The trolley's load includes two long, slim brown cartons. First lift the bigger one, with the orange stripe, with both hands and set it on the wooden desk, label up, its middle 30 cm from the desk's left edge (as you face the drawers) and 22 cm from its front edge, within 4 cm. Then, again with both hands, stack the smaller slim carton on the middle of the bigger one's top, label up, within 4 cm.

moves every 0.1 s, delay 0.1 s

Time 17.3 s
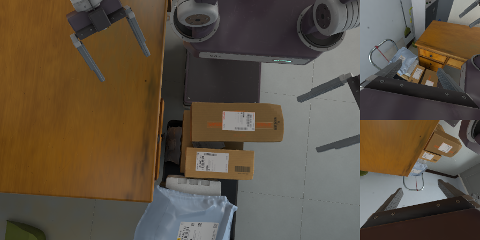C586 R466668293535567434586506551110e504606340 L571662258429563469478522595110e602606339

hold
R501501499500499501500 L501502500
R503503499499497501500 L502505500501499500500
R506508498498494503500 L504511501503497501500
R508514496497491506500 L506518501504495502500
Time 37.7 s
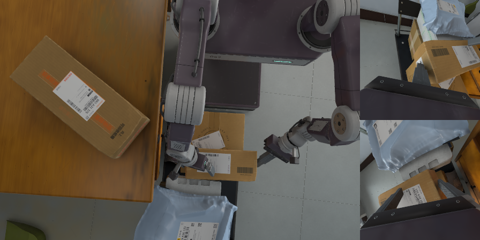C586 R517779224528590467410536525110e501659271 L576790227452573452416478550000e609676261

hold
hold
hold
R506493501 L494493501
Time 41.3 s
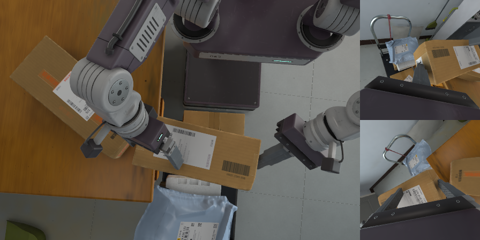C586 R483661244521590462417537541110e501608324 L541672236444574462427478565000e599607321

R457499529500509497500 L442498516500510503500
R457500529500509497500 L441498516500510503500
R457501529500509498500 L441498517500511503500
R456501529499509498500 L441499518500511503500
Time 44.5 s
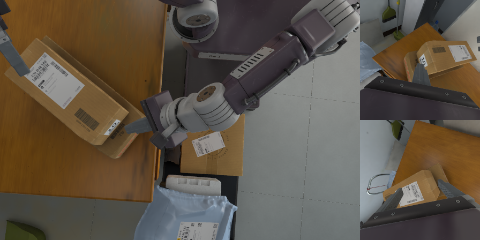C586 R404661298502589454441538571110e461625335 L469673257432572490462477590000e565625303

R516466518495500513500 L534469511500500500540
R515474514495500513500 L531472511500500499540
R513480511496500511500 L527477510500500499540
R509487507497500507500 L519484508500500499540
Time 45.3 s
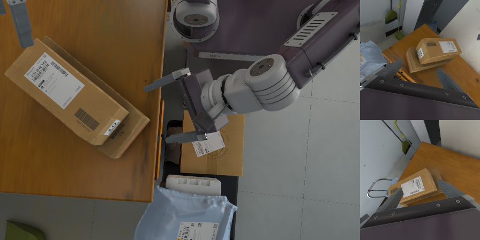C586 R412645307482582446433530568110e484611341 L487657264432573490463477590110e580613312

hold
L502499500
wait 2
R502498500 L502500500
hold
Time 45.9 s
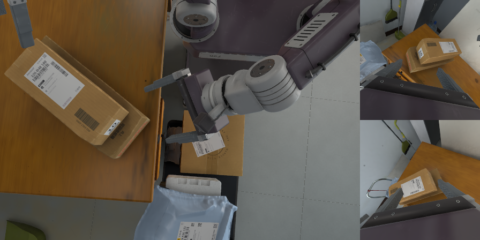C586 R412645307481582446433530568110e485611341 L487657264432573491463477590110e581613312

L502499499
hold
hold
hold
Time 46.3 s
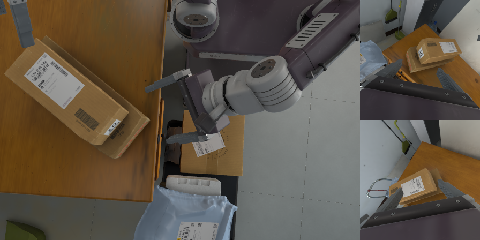C586 R412645307481582446433530568110e485611341 L487657263432573491463477590110e581613312

hold
hold
hold
hold
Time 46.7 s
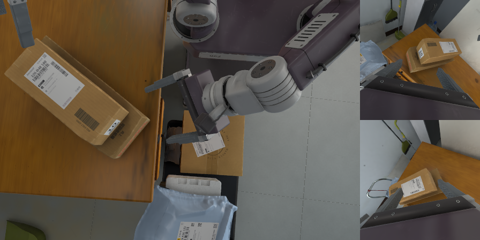C586 R412645307481582446433530568110e485611341 L487657263432573491463477590110e581613312

hold
hold
hold
hold
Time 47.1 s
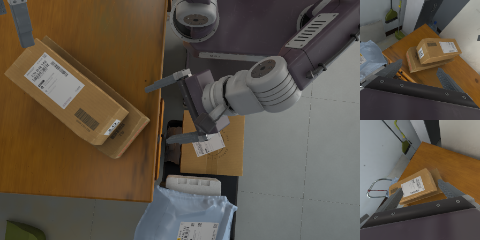C586 R412645307481582446433530568110e485611341 L487657263432573491463477590110e581613312

done
